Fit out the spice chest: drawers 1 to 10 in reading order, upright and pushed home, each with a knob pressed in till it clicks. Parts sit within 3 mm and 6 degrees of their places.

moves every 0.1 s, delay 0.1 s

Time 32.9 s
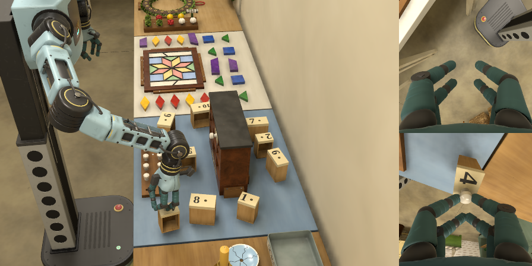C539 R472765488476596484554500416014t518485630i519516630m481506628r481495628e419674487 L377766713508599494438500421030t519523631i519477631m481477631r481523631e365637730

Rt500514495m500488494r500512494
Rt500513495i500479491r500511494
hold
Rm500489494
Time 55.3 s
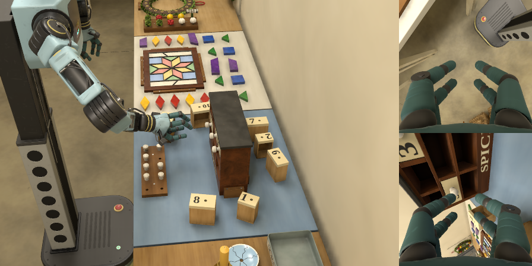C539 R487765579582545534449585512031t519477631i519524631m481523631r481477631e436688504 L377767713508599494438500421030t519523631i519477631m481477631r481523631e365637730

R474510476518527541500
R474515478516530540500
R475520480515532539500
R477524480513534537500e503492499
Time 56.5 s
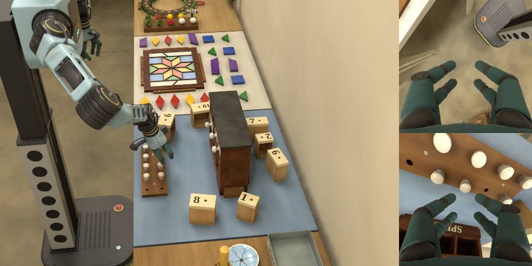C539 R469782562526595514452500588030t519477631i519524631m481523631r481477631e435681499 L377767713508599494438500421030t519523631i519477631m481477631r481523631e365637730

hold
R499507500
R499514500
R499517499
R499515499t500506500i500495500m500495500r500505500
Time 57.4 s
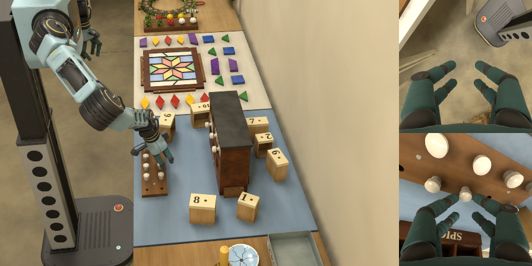C539 R469789562526595514452500587020t519483631i519519631m481519631r481481631e436685501 L377767713508599494438500421030t519523631i519477631m481477631r481523631e365637730

Rt500506497i500492497m500492497r500508497
Rt500515493i500478490m500480490r500520490
Rt500519490i500471485m500475486r500525486
Rt500516493i500474487m500484491r500517491
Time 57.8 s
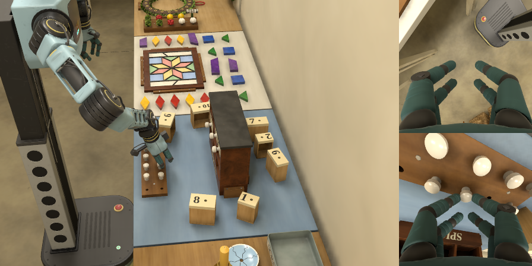C539 R469789562526596514452500587015t519486631i519517631m481508628r481492628e436685501 L377767713508599494438500421030t519523631i519477631m481477631r481523631e365637730

Ri500474488m500487494r500513494
Ri500475488m500488494r500512494
R499494500t500515494i500476489
R499488500t500514494m500489494r500511494
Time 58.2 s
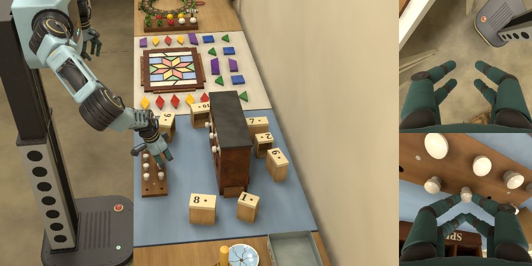C539 R469789562526595514452500587014t519486630i519517631m481506627r481495627e436685501 L377767713508599494438500421030t519523631i519477631m481477631r481523631e365637730

R499480499t500514495i500477490m500489495r500511495
R500476498500502500500t500513495i500478490m500490495r500510495
R504474491501512501500
R509475483502525501500i500479491m500491496r500509496
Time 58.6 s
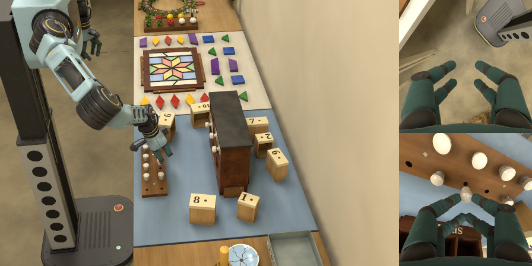C539 R469782562526595514453500588015t519486630i519517631m481506627r481494627e435682499 L377767713508599494438500421030t519523631i519477631m481477631r481523631e365637730

R516477468503538502500t500512495i500480491m500492496r500508496
R523478456503547503500t500511496i500481492m500493497r500507497
R529479445503552504500e488482486
R533479439503554505500i500482492m500494497r500506497
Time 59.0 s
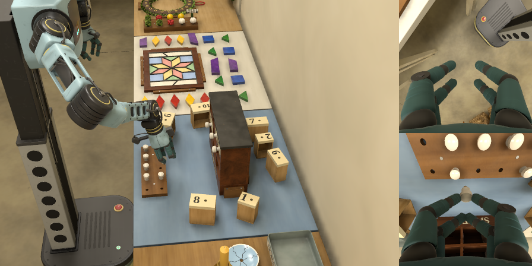C539 R475774551528596505497496600015t519486630i519517631m481506627r481494627e430678494 L377767713508599494438500421030t519523631i519477631m481477631r481523631e365637730

R535478436502555504500t500510496i500482493
R536478436501555504500i500483493r500505497
R537478437499554504500t500510497m500495498
R537479438497554504500r500505498
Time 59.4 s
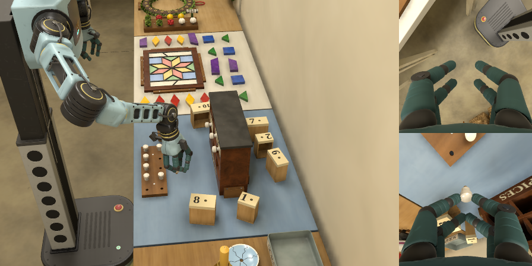C539 R488767528521597491559495581015t519486631i519517631m481506627r481494627e428673491 L377766713508599494438500421030t519523631i519477631m481477631r481523631e365637730

R537482440495554502500
R537487445494553501500i500484494
R532496453493549500500t500509496i500485494m500497498r500504498e527507522
R526504463493543499500t500508497i500487495m500498499r500502499e530509526
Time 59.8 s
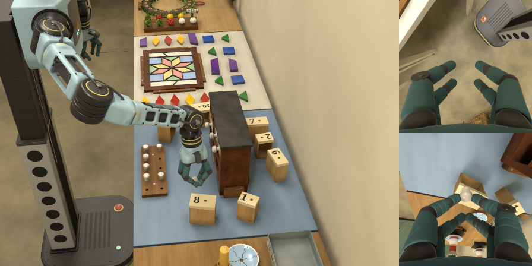C539 R500761508506597477596501529015t519486631i519517631m481506628r481494628e432673494 L377766713508599494438500421030t519523631i519477631m481477631r481523631e365637730

R516508476494533499500t500507498i500488496m500499500r500501500e523510523
R508509487496522499500r500501499
R502507495498511499500t500508497i500487495m500498499r500502499
R500504498t500507497i500488495m500498499r500501499
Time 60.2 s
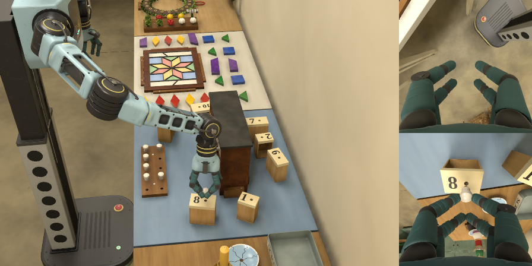C539 R506764499496596472600501491016t519485631i519517631m481507628r481493628e440676502 L377766713508599494438500421030t519523631i519477631m481477631r481523631e365637730

R499501499499501499500t500506498i500489496m500499500
Rr500501500
Rt500508497i500487495m500498499r500503499
hold
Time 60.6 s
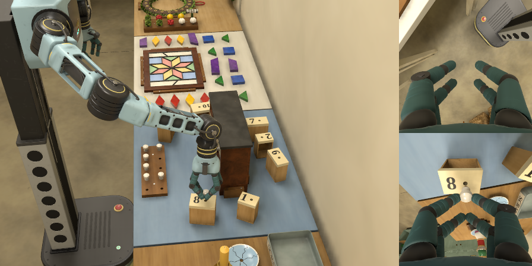C539 R506765499497596471599500489016t519485631i519517631m481507628r481493628e441677503 L377766713508599494438500421030t519523631i519477631m481477631r481523631e365637730

R499503501r500502499
R498506501
R498508500
R499508500
R499509500
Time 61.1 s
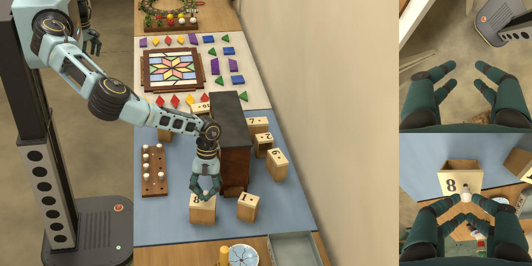C539 R506766499497596471599500489015t519485631i519517631m481507628r481493628e441678503 L377766713508599494438500421030t519523631i519477631m481477631r481523631e365637730

R499509500
hold
R499503500
hold
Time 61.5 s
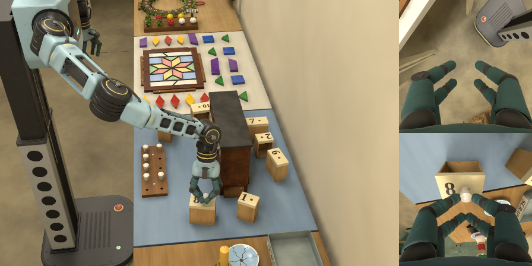C539 R506769499497596471599500489015t519485631i519517631m481507628r481493628e442679505 L377766713508599494438500421030t519523631i519477631m481477631r481523631e365637730

hold
hold
R499503500501500499500
R498506500
R498509499i500486495m500497499r500503499
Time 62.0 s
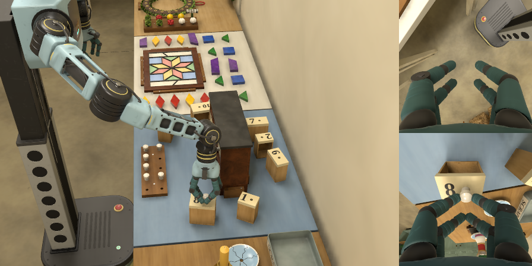C539 R506770499497596471599500489015t519485631i519517631m481507628r481493628e442679505 L377766713508599494438500421030t519523631i519477631m481477631r481523631e365637730

R499511499t500509497i500485494m500496498r500504498
R499512499t500510496i500483493m500494497r500506497
R499509499i500482493m500493497r500507497
R499507499t500511496i500482493m500492496r500508496
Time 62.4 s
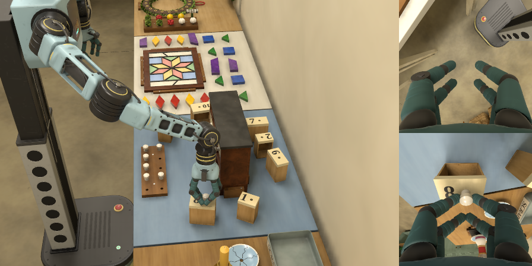C539 R506772500498596472599499489015t519486630i519516630m481506628r481494628e442681505 L377767714508599494438500421030t519523631i519477631m481477631r481523631e365637730

R499505499t500514495i500478491m500489495r500510495
R499499499i500477490m500488494r500511494
R499492499
R499483499m500489494
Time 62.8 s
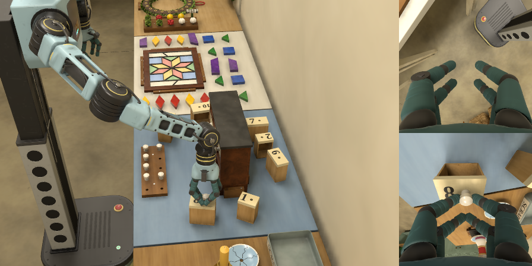C539 R506772500498596472599499489014t518486630i519516630m481505627r481494627e442681505 L377767714508599494438500421030t519523631i519477631m481477631r481523631e365637730

R499475499i500478491m500490495r500510495
R498479500t500513495i500480492m500492496r500509496
Rt500512495i500481492m500493496r500508496
R498496500t500511496i500482492m500494497r500506497
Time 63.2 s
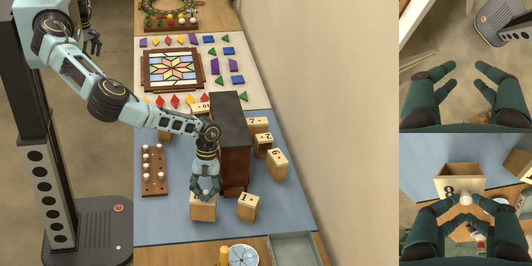C539 R506766499498596472599499489015t519486631i519516631m481506627r481494627e440677502 L377766713508599494438500421030t519523631i519477631m481477631r481523631e365637730

Rt500510496i500483493m500495497
Rm500495498r500505498
Rt500510497
hold
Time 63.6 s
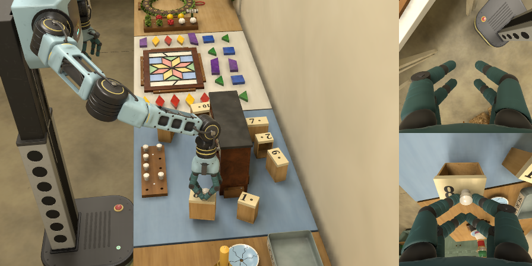C539 R506765499498596471599499489015t519486631i519517631m481506628r481494627e440677502 L377766713508599494438500421030t519523631i519477631m481477631r481523631e365637730

R499498500501500500500
R499499500i499485494m500496498r500504498
Rt500508497i499486495m500497499r500503499
Rt500507497i499488495m500499499r500501499
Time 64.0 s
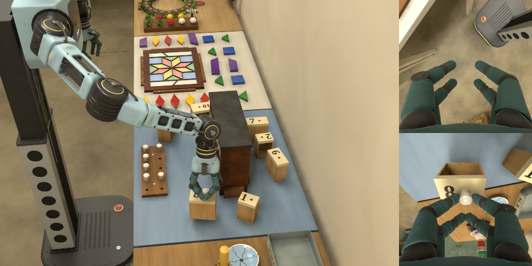C539 R506765499497596472599499489015t519485631i519516631m481506628r481494628e440677502 L377766713508599494438500421030t519523631i519477631m481477631r481523631e365637730

R499499500t500507498i499489496m500500499r500501500
Rt500506498i499490497m500501500r500499500
Rt500508497i499488495m500498499r500502499
Ri499488495
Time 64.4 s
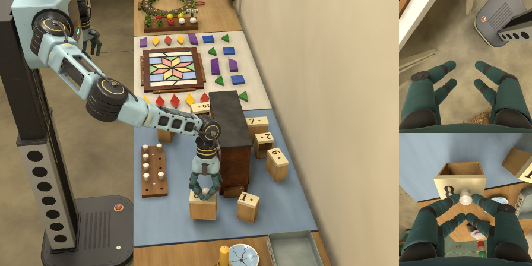C539 R506765499497596472599500489016t519485631i519517631m481508628r481493628e440677502 L377766713508599494438500421030t519523631i519477631m481477631r481523631e365637730

Ri499487495m500497499r500503499e496511500
Rt500509497i499486495m500496499r500504499e492518500
R499500500i499486495e490523501
Ri499486495e490524503
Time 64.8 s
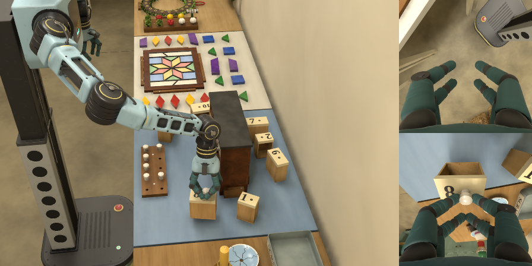C539 R506765500497596472599500489015t519485631i519517631m481507628r481494628e439680502 L377766713508599494438500421030t519523631i519477631m481477631r481523631e365637730

Rt500508497i499487495m500497499r500502499e491523504
Ri499488496m500499499r500501499e491523506
Rt500507497i499489496r500500499e491523507
Rt500507498i499489497e491524510
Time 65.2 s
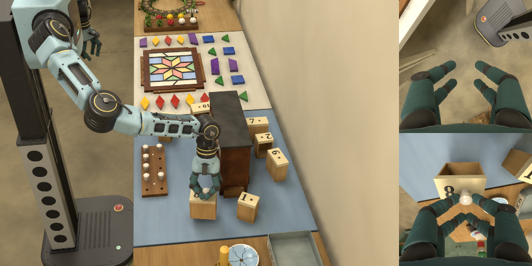C539 R506765499497596472599500489015t519485631i519517631m481507628r481493628e436688503 L377766713508599494438500421030t519523631i519477631m481477631r481523631e365637730

Ri499488495r500502499e492525512
R497498501501501499500t500510497i499485494m500495498r500505498e490522509
R492495503503503496500i499485494m500496498e484515499 Le504500501
R485492510509505492500t500509497i499487495m500497499r500503499e473506484
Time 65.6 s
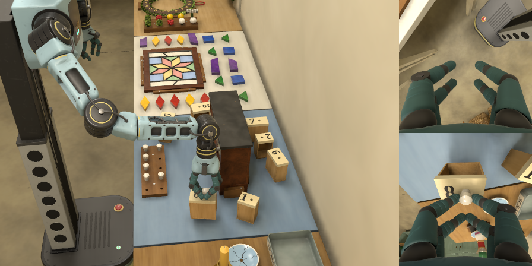C539 R506764500498596473599499489015t519485631i519516631m481507628r481494627e433696506 L377766713508599494438500421030t519523631i519477631m481477631r481523631e365637730

R473491519518506487500t500508497i499488496m500499500r500501500
R462494529527506484500t500507497i499489496
R454496538534505482500i499490496m500501500r500500501
R451497544538506482500t500506498i499490497r500499500e429479467
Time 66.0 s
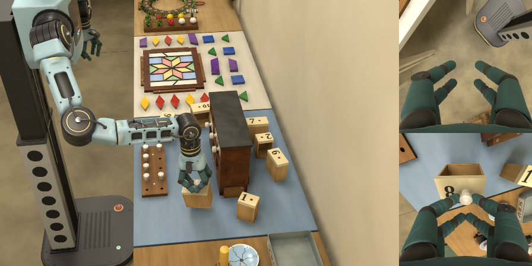C539 R497763507512599494597487480016t519485631i519517631m481507628r481493628e419697497 L377766713508599494438500421030t519523631i519477631m481477631r481523631e366637730

R452498549539507482500i499489497m500499500r500501500e429487481
R456499549537510483500t500507498i499488496m500498499r500502499
R462501547533514484500i499488495
R468502541527516487500i499489496r500501500
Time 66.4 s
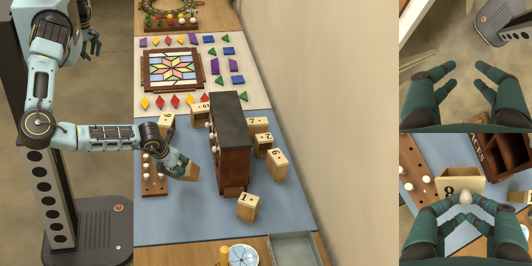C539 R481762525533588534591479465016t519485631i519517631m481507628r481493628e394692489 L377766713508599494438500421030t519523631i519477631m481477631r481523631e366637730

R476503534521515490500t500506498i499490497m500501500r500500499
R482503530516514492500i498491497r500499500
R486505531514515492500i498492497
R488507536514518492500i498490496m500499500
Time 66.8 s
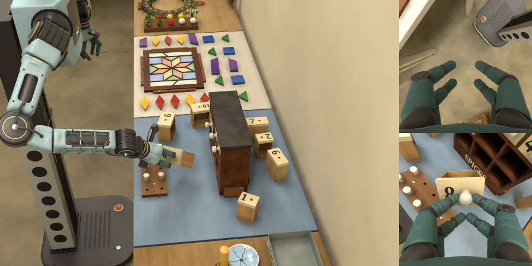C539 R474763537551573546580479444016t518485631i519517631m481508628r481492628e376698496 L377766713508599494438500421030t519523631i519477631m481477631r481523631e366637730

R490510542514521491500t500507498i498489496r500501500
R492512548514525490500t500508497i498489496m500498499r500502499
R496515553513527490500t500507497i498489496
R502519557513529489500i498490497m500499500r500501500
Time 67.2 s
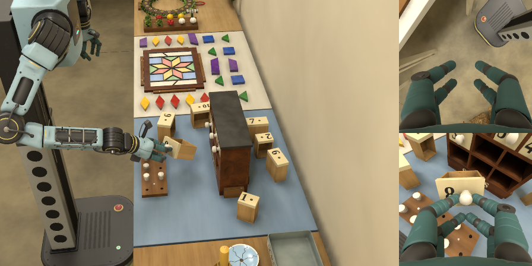C539 R471767551570559541560483422016t518485631i519517631m481507628r481493628e363707511 L377766713508599494438500421030t519523631i519477631m481477631r481523631e366637730

R508526563513530487500i498489496m500499500r500501500
R513530565514529486500t501509497i498486495m500496499r500504499
R516530561514525486500i498485494m500495498r500505498
R515526550513520488500i498485494m500496498r500504498
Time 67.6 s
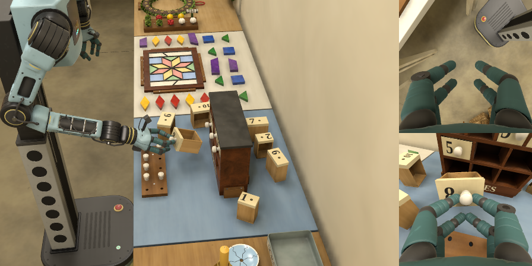C539 R474775572589541521527490404015t519485631i519517631m481507628r481493628e358717545 L377767714508599494438500421030t519523631i519477631m481477631r481523631e366637730

R512519532510513491500i498486494m500497498r500503498
R508512516507507495500t500508497i498487495m500498499r500502499
R504506506504503497500i498488495
Ri498487495r500503499
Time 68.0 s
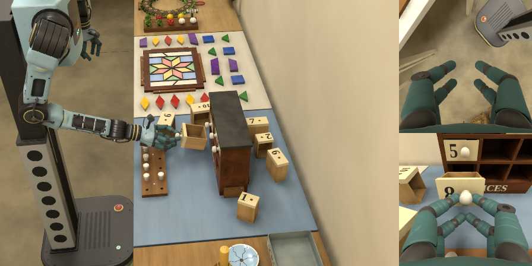C539 R479781583595530511511499401015t519485631i519516631m481507628r481493628e367722553 L377767714508599494438500421030t519523631i519477631m481477631r481523631e366637730

R500500500501500500500t500509497i498486495m500497499
Ri498486495
Ri498486495
R500500498i498487495
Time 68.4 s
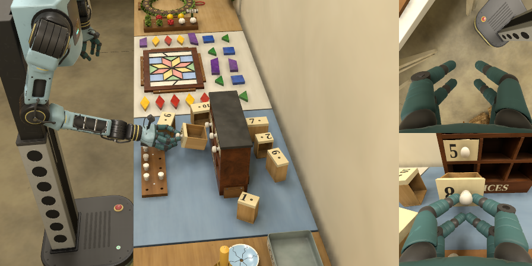C539 R479781583595530511511501401015t519485631i519517631m481507628r481493628e368722553 L377767714508599494438500421030t519523631i519477631m481477631r481523631e366637730

Rt500508497i498487495
Ri498487495m500498499r500502499
R500500498i498487495
Ri498487495
Ri498487495
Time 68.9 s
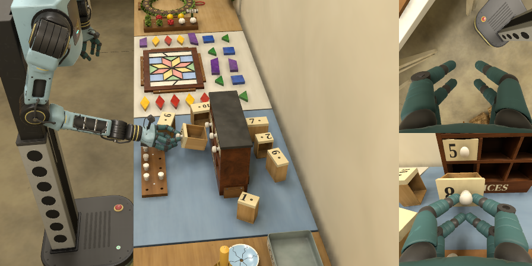C539 R479781583595530511511501401015t519485631i519517631m481507628r481493628e368722553 L377767714508599494438500421030t519523631i519477631m481477631r481523631e366637730

Ri498487495
R500500499i498487495
Ri498487495
R500500499500500499500i498487495
R504502501501500492500i498487495
R509505502502500484500i498487495
R511505501502500484500i498487495
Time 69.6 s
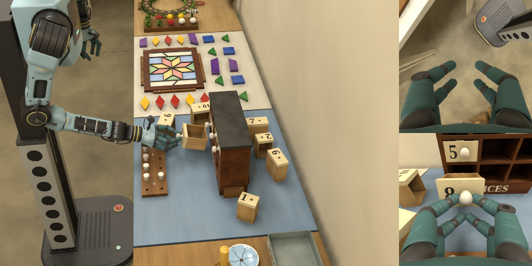C539 R480782583596525511511501401015t519485631i519517631m481507628r481493628e369723552 L377767714508599494438500421030t519523631i519477631m481477631r481523631e366637730

R510503499i498487495
R509501499i498487495r500503499
R508500501i498487495
R509500501500499500500i498487495
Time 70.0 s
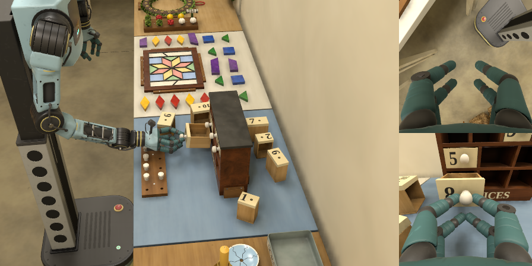C539 R483783583598514511511501401015t519485631i519517631m481507628r481493628e378726548 L377767713508599494438500421030t519523631i519477631m481477631r481523631e366637730

R510501501i498487495
R508501500i498487495r500502499
R505500499i498487495
Ri498487495
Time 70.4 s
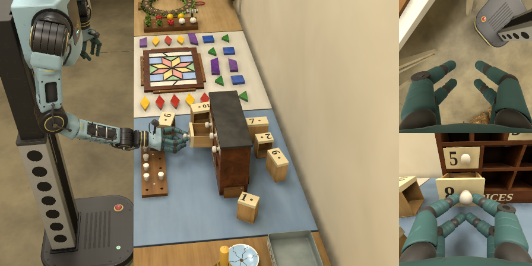C539 R487783584598514512512501401015t519485631i519517631m481507628r481493628e381727548 L377767714508599494438500421030t519523631i519477631m481477631r481523631e366637730

Ri498487495
Ri498487495
Ri498487495
Ri498487495
Ri498487495
R500500500i498487495
Ri498487495
Ri498487495
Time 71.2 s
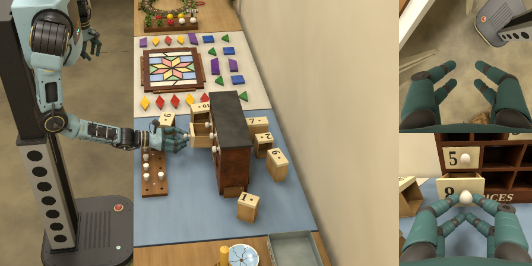C539 R487783584598514512512501401015t519485631i519517631m481507628r481493628e382727548 L377767714508599494438500421030t519523631i519477631m481477631r481523631e366637730

Ri498487495
Ri498487495
R499500499i498487495
R502500499i498487495
R508502500501501500500i498487495
R517503501i498487495
